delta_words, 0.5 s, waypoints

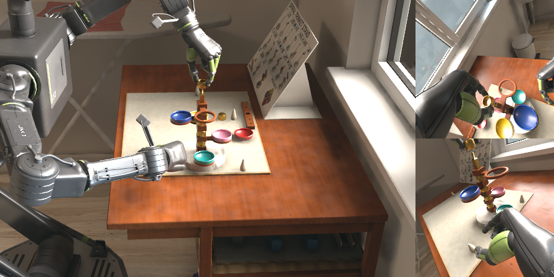R -111 901 1458, -41 58 70, 86 0 51, 19, tips 15 23 124, 15 71 125, 7 43 74, -10 40 66, -21 39 60. L 0 725 1557, 0 100 0, -83 0 56, 11, tips 15 -28 124, 16 -63 125, 6 -45 62, -10 -43 56, -22 -42 51. Base. Camera 982, 1 50 86, 100 -2 0

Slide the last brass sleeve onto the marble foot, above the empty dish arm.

R right 0 open 1t500500500i500500500m500500499r500500500l500500500 L right 1 down 27 away 1 tipaway 2 tipright 1 close 11t501488497i501511497m500500500r500500500l500500500 B500500500
